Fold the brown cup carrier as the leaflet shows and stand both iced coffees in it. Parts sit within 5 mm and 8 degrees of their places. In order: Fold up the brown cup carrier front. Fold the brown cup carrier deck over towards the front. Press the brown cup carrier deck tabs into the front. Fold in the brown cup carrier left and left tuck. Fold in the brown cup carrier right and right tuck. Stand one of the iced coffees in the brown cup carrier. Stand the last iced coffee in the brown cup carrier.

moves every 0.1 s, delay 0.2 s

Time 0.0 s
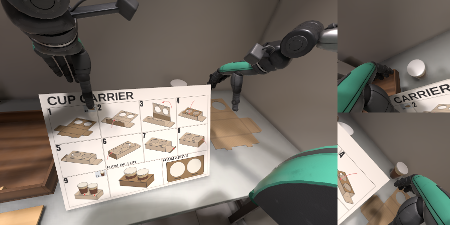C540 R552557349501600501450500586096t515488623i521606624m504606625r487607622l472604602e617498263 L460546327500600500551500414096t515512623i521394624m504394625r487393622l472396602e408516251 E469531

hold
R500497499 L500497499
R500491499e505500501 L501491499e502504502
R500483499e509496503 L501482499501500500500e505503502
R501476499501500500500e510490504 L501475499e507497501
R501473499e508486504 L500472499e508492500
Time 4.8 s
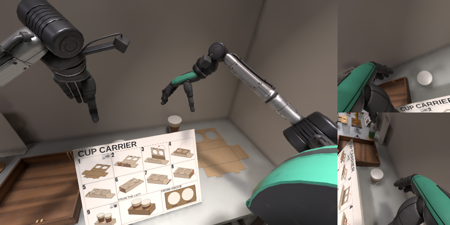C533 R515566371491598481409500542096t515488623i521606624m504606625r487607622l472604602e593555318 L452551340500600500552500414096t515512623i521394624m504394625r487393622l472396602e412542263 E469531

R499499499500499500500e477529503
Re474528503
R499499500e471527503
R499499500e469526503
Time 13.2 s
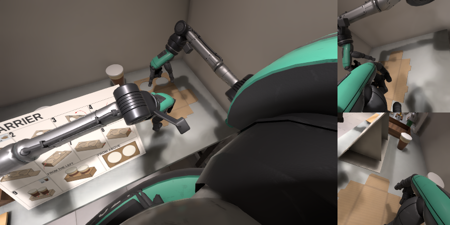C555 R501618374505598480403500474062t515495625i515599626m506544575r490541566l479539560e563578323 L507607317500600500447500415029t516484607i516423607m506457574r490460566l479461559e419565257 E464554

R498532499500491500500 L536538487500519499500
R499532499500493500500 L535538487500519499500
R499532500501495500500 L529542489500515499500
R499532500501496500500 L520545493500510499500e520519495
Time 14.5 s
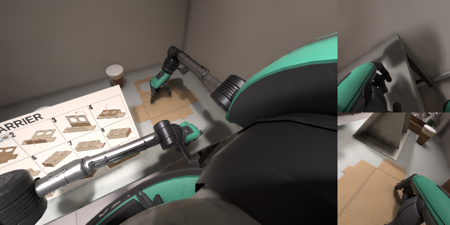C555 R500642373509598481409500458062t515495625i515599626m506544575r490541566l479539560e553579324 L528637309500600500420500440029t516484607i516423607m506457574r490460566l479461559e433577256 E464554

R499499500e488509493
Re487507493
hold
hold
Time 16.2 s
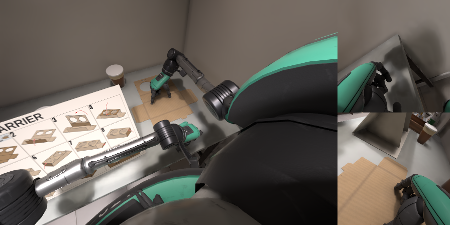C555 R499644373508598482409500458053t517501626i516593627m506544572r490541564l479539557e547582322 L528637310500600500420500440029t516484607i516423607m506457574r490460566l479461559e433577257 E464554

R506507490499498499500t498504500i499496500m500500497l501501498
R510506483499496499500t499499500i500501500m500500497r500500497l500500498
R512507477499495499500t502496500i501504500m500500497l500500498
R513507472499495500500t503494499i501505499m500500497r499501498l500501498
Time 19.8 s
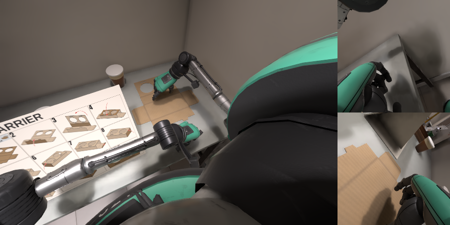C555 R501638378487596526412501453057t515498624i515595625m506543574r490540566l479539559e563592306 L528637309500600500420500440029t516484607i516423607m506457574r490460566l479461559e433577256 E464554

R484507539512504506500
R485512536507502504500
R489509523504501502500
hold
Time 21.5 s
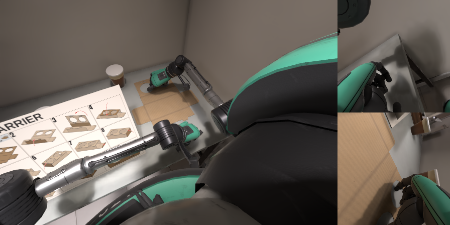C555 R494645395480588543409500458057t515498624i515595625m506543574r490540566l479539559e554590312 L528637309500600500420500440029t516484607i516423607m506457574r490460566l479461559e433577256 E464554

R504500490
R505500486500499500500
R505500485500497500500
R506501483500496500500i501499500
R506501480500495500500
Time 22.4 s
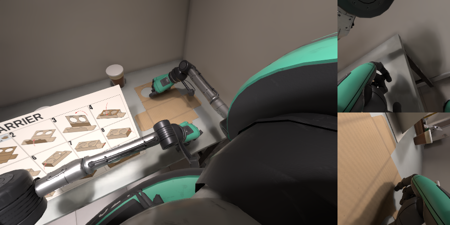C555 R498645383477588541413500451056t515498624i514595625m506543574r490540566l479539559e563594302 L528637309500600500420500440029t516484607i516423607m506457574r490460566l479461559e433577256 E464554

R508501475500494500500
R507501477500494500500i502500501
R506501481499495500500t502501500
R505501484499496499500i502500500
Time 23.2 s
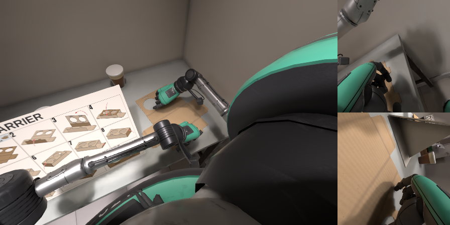C555 R503645367472588538420500440056t515498624i515595625m506543574r490540566l479539559e571596293 L528637310500600500420500440029t516484607i516423607m506457574r490460566l479461559e433577256 E464554

hold
R501490499497500497500t502495500i501504500 L500502500
R502481496493499495500t502494500i501505500 L500504500
R505481493490499492500t500496500i499504500 L500505500
R508490489488500490500t499500500i499500500 L500505500e503507495
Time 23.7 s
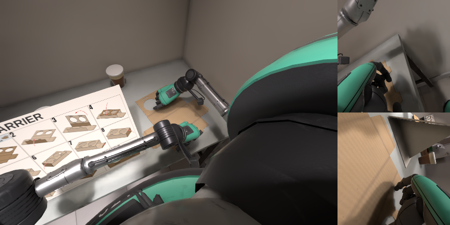C555 R503644366473589536420500440058t515497624i516597625m506543574r490540566l479539559e571595293 L528637310500600500420500440029t516484607i516423607m506457574r490460566l479461559e433577256 E464554

R509496487486500489500 L500505500e504510492
R510498487486500489500 L500505500e504510492
R510499486486499489500 L500505500500499500500
R510499486486499489500 L500505501
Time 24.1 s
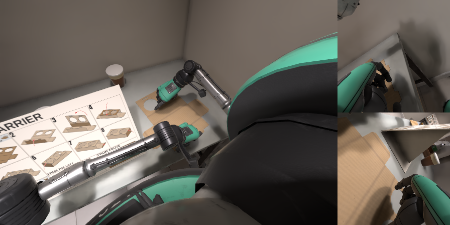C555 R507639361486597519420500440062t515494624i515599625m506543574r490540566l479539559e572593300 L528640310500600500420500440029t516484607i516423607m506457574r490460566l479461559e435580254 E464554

R510499486485500489500 L500505500
R510501485486500488500 L500505500
R511505482486500488500 L500505500
R511507481487500490500 L500505500
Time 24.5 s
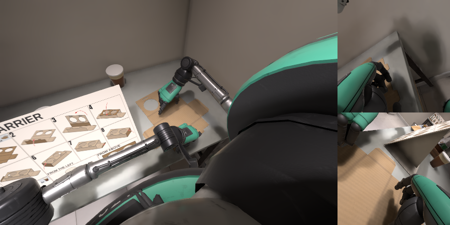C555 R511639354501600499420500440062t515494624i515599625m506543574r490540566l479539559e570591304 L528642310500600500421500439029t516484607i516423607m506457574r490460566l479461559e436581253 E464554

R508506487491500494500 L500503500
hold
R500500499499500499500
hold
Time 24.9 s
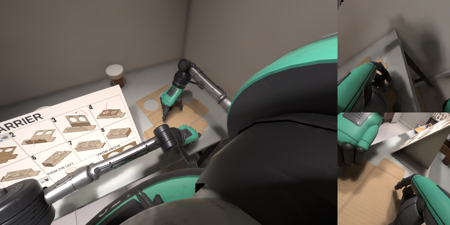C555 R515641348512598484421500439062t515494624i515599625m506543574r490540566l479539559e570591304 L528644310500600500421500439029t516484607i516423607m506457574r490460566l479461559e436582253 E464554

hold
R499505498 L501505499
R498510497 L502511498e506509493
R498512497500499500500 L502513498e508511490
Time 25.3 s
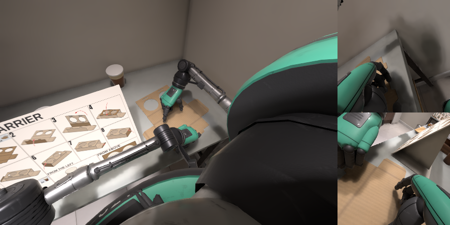C555 R515641347513598483420500439062t515494624i515599625m506543574r490540566l479539559e570591304 L528644310500600500421500439029t516484607i516423607m506457574r490460566l479461559e436582253 E464554

R499509499 L501511499500499500500e507510491
R499505500 L500506500e504505495
R500505500
Rt498501500
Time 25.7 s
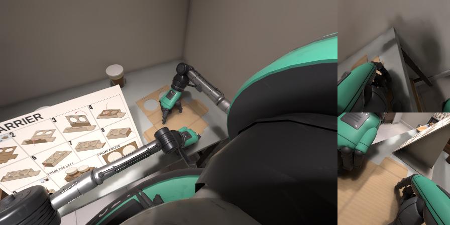C555 R514644347513598484421500439063t516494624i515599625m506543574r490540566l479539559e569591305 L528649309500600500421500439029t516484607i516423607m506457574r490460566l479461559e439585250 E464554

hold
R501505499i499500500
Rt497501500 L500501501
Rt497502500 L500502501e503504496
Ri499501500 L500502501e503505495
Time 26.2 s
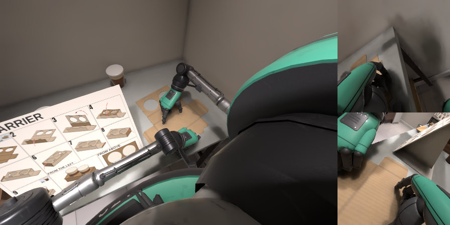C555 R514644347513598484421500439063t516493624i515599625m506543574r490540566l479539559e569591304 L528649309500600500421500439029t516484607i516423607m506457574r490460566l479461559e439586250 E464554

Rt497502501
hold
Rt496502501
hold
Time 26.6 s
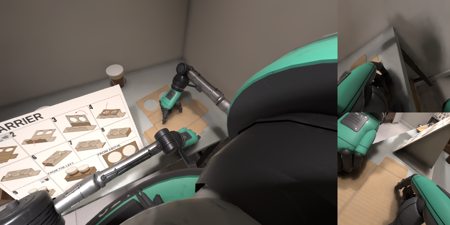C555 R514644347513598484421500439063t516494625i515599626m506543574r490540566l479539559e569591305 L528649310500600500421500439029t516484607i516423607m506457574r490460566l479461559e440587249 E464554

Rt498503501i500497501
R500508500t499509502i500490502m500500498r500500498l500500498 L498502505
R500511500t500517502i501482502m500500497r500500497 L496502509e504502498
Rt500525502i501474502m500500497l501500497 L495503509e505504496
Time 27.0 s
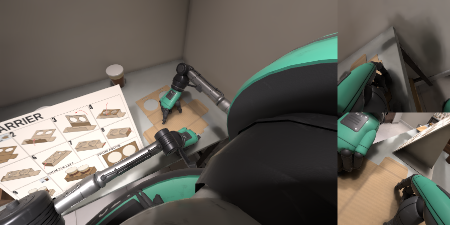C555 R514644347513598484421500439062t516495625i515598626m506543574r490540565l479539559e569591305 L528649310500600500421500439029t516484607i516423607m506457574r490460566l479461559e440587249 E464554

Rt499526502i500474502m500500497r500500497 L496503507e504505495
Rt499523502i500478502m500500497r500500497l501501498 Le501503497
Rt498516501i500484501m500500497r500500497l500500498
Rt498512501i500488501m500500497r500500497l500500498 Lt499500500
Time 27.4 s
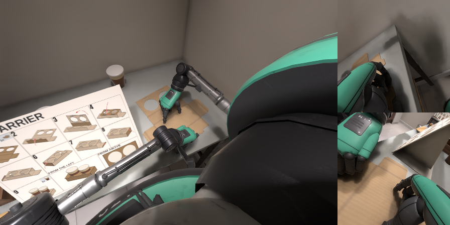C555 R514644348512598484421500439054t517499626i516592627m506543570r490540562l479539556e568591306 L527649313500600500421500439029t517483607i516423607m506457574r490460566l479461559e441588249 E464554

Rt498510501i499490501m500500497l500500498 Lt500498500i500502501
Rt498508501i499492501m500500497r500501497l500501498 Lt500495500i500505501
Rt498507501i499493501m500500497l500501498
Rt498506501i499494501m500501498 Lt500496500i500505500
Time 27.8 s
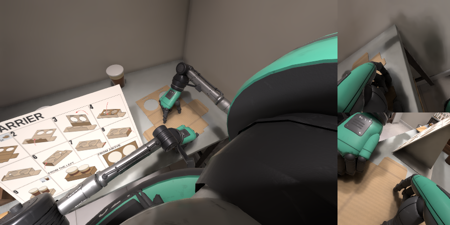C555 R514644348512598484421500439053t518500626i516592627m506544566r491540558l479540553e568591305 L527649313500600500421500439026t516482607i516425607m506457574r490460566l479461559e441588248 E464554

Ri499494500m500501498r499501499l500501499 L499502501i500505500
Rt498509501i500491501l500501499 Lt500498500
Rt498515501i500485501r499501499 Li500505501
Rt498513501i500487501r500502499 Lt501497500i501504501
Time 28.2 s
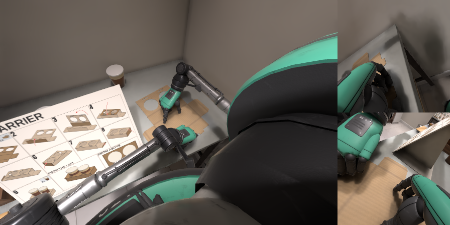C555 R514644348512598484421500438054t518500626i516592627m506545563r490542557l478541551e569591305 L527649313500600500421500439019t516478607i517431607m506457574r490460566l479461559e441588248 E464554

Rt498512501i500488501 Lt501496500i501505501
Rt498511501i499489501 Lt501496500i500500501
Rt498509501i499490501 Lt500496500i499499500
Ri499491501 Lt500497500
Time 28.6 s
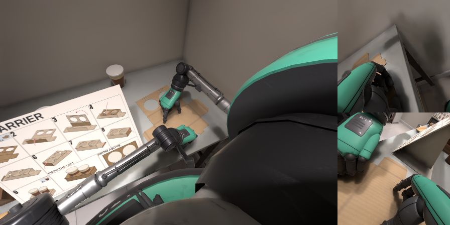C555 R514644348512598484421500439054t518500626i516592627m506545563r490543556l478542551e569591305 L527649313500600501421500439013t517474607i518434608m506457574r490460566l479461559e441588248 E464554

Rt497508501i499492501 Lt500501500i500501500
Lt500497498i501507498m500500499r500500499l500500499
Lt501491496i502512496m500500497r500500497l501500497
Rt498509501i500491501 Lt501487494i503514493m500500497
Rt498510501i500489501 Lm500500497r500500497l501499497
L499502501t501486494i502515493m500500497r500500497l501499497
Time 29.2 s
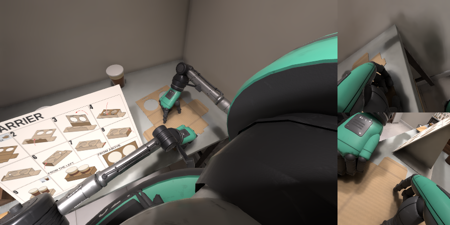C555 R514644348512598484421500439054t518500626i516593627m506545563r490543556l478542551e568591305 L527649313500600500421500439012t517473607i517434608m506457572r490460564l479461558e441588248 E464554

Rt498511501 Lm500500497r500500497
Lm500500497r500500497l500500498
Lm500500497r500500497l500500498
hold
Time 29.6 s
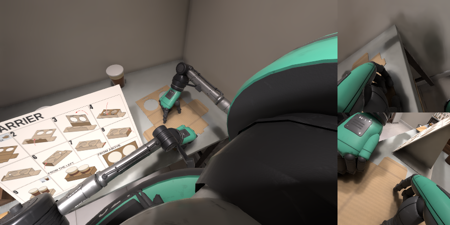C555 R514644348512598484421500439054t518500626i516592627m506545563r490543556l478542551e568591305 L527649313500600500421500439012t517472607i517434608m506456568r491460560l479460554e441588248 E464554

Rt498509501i499490501 L499500502499500500500m500500497r499499498l500499498
L498497502498500498500
L498494503496500497500
L497493503495500496500m500499498r500499499l500499499
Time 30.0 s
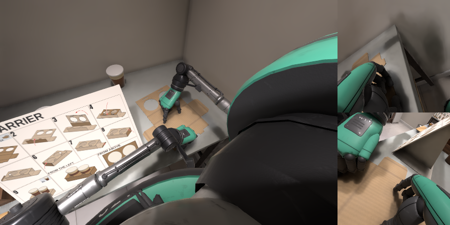C555 R514644348512598484421500439054t518500626i516592627m506545563r490543556l478542551e568591305 L527649313500600500421500439012t517472607i517434608m506456565r490460558l479460552e441588248 E464554

L497492504494500496500
L497492505494500495500
L496490506493500494500m500499500r500498499
L495488507491500493500
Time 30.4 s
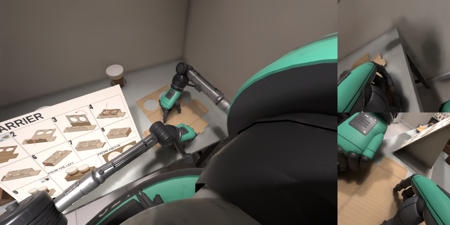C555 R514644348512598484421500438054t518500626i516593627m506545563r490543556l478542551e568591305 L527646313506600493421500439012t518472607i517434608m506455563r490459556l478458551e440587249 E464554

L493488509492500494500e496493508
L492488511495499496500e492488511
L492491510e492488511
L494495508499499500500
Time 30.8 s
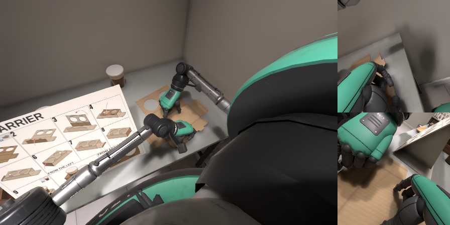C555 R514644348512598484421500438054t518500626i516593627m506545563r490543556l478542551e568591305 L526642314514597482420500439013t518472607i517434608m506455563r490457556l478458551e438584252 E464554

hold
hold
Lt500490496i502511495
Lt500496499i501504499
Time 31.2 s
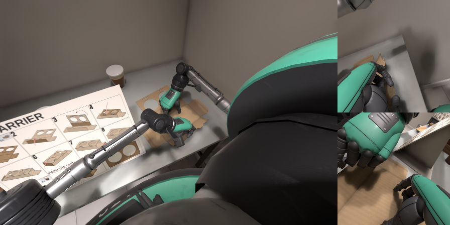C555 R514644348512598484421500439054t517500626i516593627m506545563r490543556l478542551e568591305 L525640315515597481421500439012t518472607i517434608m506455563r490457556l478458551e437582254 E464554

Lt500501500i500499500
L497501505500500500500t500502500
L497501504t499503500i499498500
Lt499508501i499493499m500501505r500502504l500501504
Lt498506500m500502507r500501504l500501503
Lm500502507r500502507l501502505
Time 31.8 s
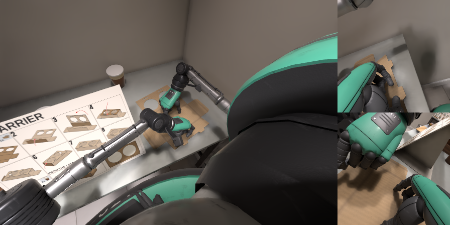C555 R514644348512598484421500439054t518500626i516592627m506545563r490543556l478542551e569591305 L524640316515597481421500439016t518474607i517433608m506455563r490457556l478458551e437582254 E464554

Lt499501499i500498500m500500506l500500503
Lm500500504r500500503l500500503
L501500502501500501500t500502500i500497500m500500503r500500502l500500502
L503498499505500505500t499508504i499492504r500500502
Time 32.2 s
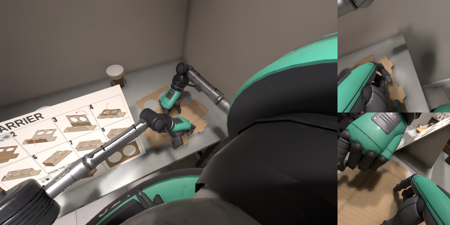C555 R514644348512598484421500439054t518500626i516592627m506545563r490543556l478542551e569591305 L524640316515597481421500439023t517479607i517427607m506457572r490460563l478460556e437582254 E464554

L506496495510500509500t498512512i498487513l500500501
L508495493513500511500t499514516i499490515r500500501l500500501
L509494493514500511500r500500501e503507495
L509496493514500511500i500498504e508513489
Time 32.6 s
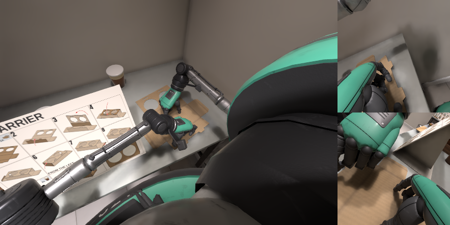C555 R514644348512598484421500438054t518500626i516592627m506545563r490543556l478542551e569591305 L525639315507599491421500439038t515489615i515415618m506457574r490459565l478460558e437582254 E464554

L508499493514500511500l501501501e512517485
L507504494514500511500e515517483
L506509495514500511500e516518482
L505511496515500511500e517517480
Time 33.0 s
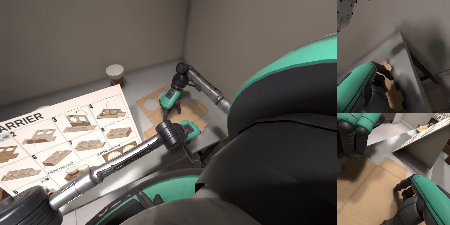C555 R514644348512598484421500438054t518500626i516592627m506545563r490543556l478542551e569591305 L528637312492599511421500439047t515496624i515411624m506457574r490460566l479461559e441588248 E464554

L504513497515499512500e518517479
L502514499514499512500e518515479
L499515502513500511500e516513481
L496510507509500507500e510508486
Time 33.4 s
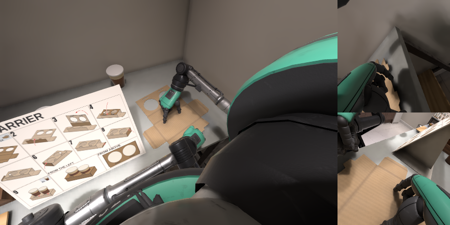C555 R514644348512598484421500438054t518500626i516592627m506545563r490543556l478542551e569591305 L529641311477592530421500439047t515496624i515411624m506457574r490460566l479461559e448594240 E464554

L494506510e504504492
L494500510e500501498
L495497507
L496493506t499500500
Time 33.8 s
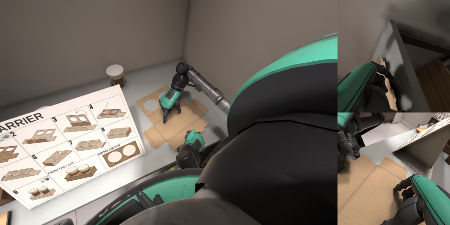C555 R514644348512598484421500438054t518500626i516592627m506545563r490543556l478542551e569591305 L528644313469587540421500438047t515496624i515411624m506457574r490460566l479461559e450596236 E464554

L495491507
L494489509t498500500
L492488512t498500499
L490489514
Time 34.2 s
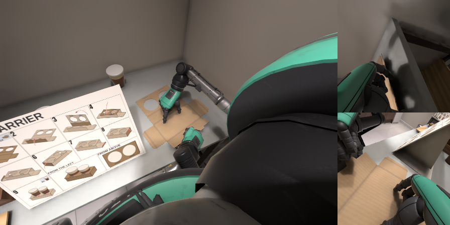C555 R514644348512598484421500439054t517500626i516592627m506545563r490543556l478542551e568591305 L526641315469587540421500439047t516496624i515411624m506457574r490460566l479461559e449596238 E464554

L490490514t497500499
L493494510
Lt496500500
Lt496500500i499500500
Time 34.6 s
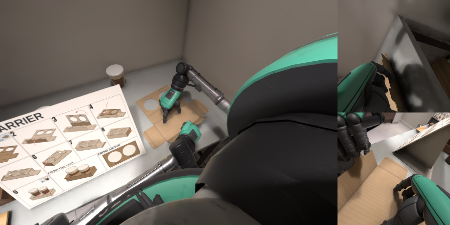C555 R514644348512598484421500439054t518500626i516592627m506545563r490543556l478542551e569591305 L523637319469587540421500438047t515495623i515411624m506457574r490460566l479461559e447594240 E464554

hold
Lt496500500
hold
L498500504
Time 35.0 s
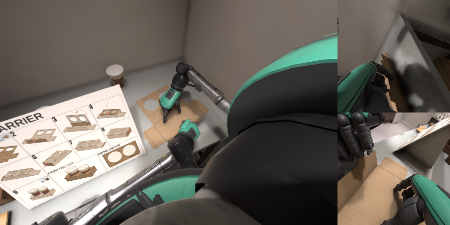C555 R514644348512598484421500439054t518500626i516592627m506545563r490543556l478542551e569591305 L523636319469587540421500438047t514495623i515411624m506457574r490460566l479461559e447594240 E464554

L494497510
L490496515
L487497518t497501500
L487500519500501500500
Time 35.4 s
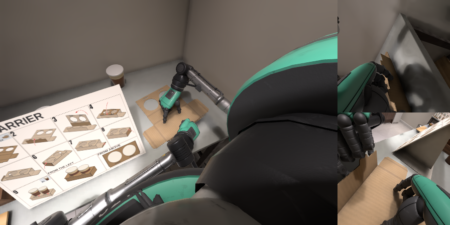C555 R514644348512598484421500439054t517500626i516592627m506545563r490543556l478542551e568591305 L522636320469587540421500438047t513495623i515411624m506457574r490460566l479461559e447594240 E464554

L486504519
L487508517501500501500
L489512514502500503500
L492514512504500503500i501500500
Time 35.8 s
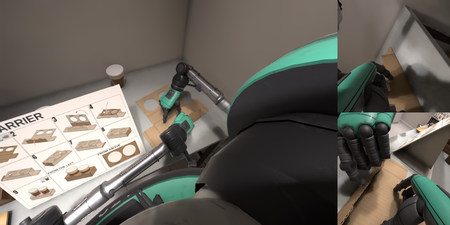C555 R514644348512598484421500439054t517500626i516592627m506545563r490543556l478542551e569591305 L516636328469586540421500439047t513496623i514411624m506457574r490460566l479461559e445592243 E464554

L493518511505501504500
L494520509505500504500t503500500
L497514506t504500500
hold
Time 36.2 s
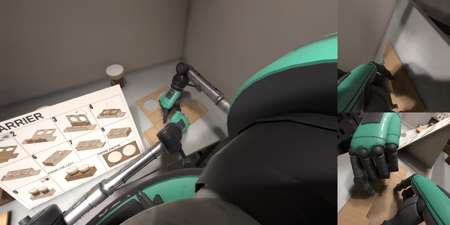C555 R514644348512598484421500439054t517500626i516592627m506545563r490543556l478542551e569591305 L513641332465582545421500439047t511496623i515411624m506457574r490460566l479461559e446592243 E464554

Lt501500500
Li500499500
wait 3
L500499501498500500500
L503490497496500498500t502500500
L507481492494500496500t502500500e494496504
